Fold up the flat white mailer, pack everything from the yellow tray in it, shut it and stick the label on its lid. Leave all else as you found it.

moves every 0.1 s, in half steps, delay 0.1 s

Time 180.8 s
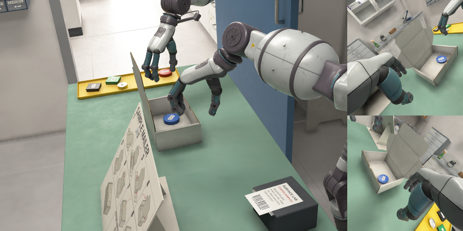C530 R474672637500600500428500430072t521512653i530604655m506604654e574595731 L501657535490600502598510481068t521486653i530398655m506398654e606611439

R439500587502530499500
R419502569500532500500
R406502553500534500500
R399502541503534501500
R396498536503534501500e454532459
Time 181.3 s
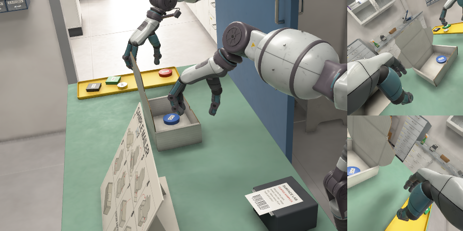C530 R453672656501600500411501455072t521512653i530604655m506604654e570599728 L501657535490600502598510481068t521486653i530398655m506398654e606611439

R398498535501534502500e451530454
R396498536502534503500e448530449
R396500536502532503500
R395504534501532502500
R395504534503532501500
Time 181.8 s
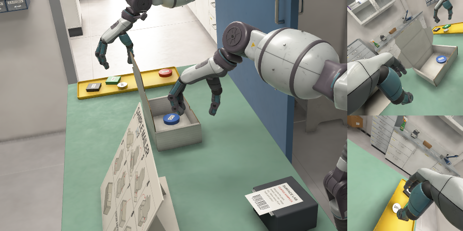C530 R425672666501600499401501484072t521512653i530604655m506604654e556607713 L501657535490600502598510481068t521486653i530398655m506398654e606611439

R394506532504530502500
R396514531504524502500
R404518529504518502500
R441512517505512504500
R480504505
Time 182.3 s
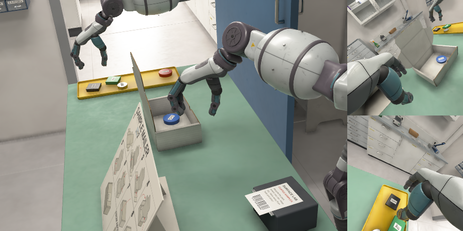C530 R401675674501600499400502504072t521512653i530604655m506604654e539610691 L501657535490600502598510481068t521486653i530398655m506398654e606611439

R498498501
R502498499501500502500
hold
R497508495t500503500i500499500m500498500
R496536484500502500500t500502500m500499500
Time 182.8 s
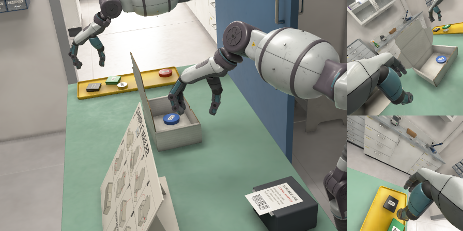C530 R401675675500600500400500505071t521512653i530604655m506604654e539610690 L501657535490600502598510481068t521486653i530398655m506398654e606611439

R495568475500504500500t500506500i500497500m500499500
R496586477t500502500m500498500
R498582488t500503500m500499500e492524465
R500562496t500499500m500499500
R499536498
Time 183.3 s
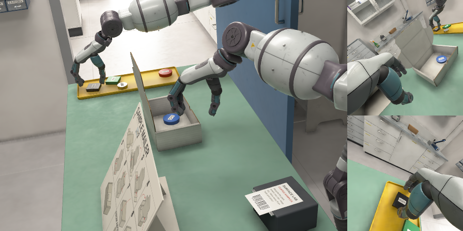C530 R400695670500600500400500507065t521516653i530601655m506602654e537617681 L501657535490600502598510481068t521486653i530398655m506398654e606611439

R500518500
hold
hold
R500502500t500502500i500498500m500498500
Rt500505500i500495500m500495500
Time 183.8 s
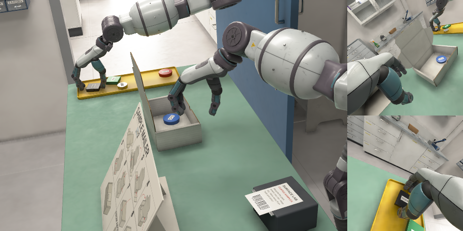C530 R400697670500600500400500507065t521515653i530601655m506601654e537617680 L501657535490600502598510481068t521486653i530398655m506398654e606611439

Rt500509500i500491500m500492500
Rt500511500i500489500m500490500
Rt500511500i500488500m500490500
R500502500500502500500t500499500i500499500m500501500
Rt500503499i500498499m500501499
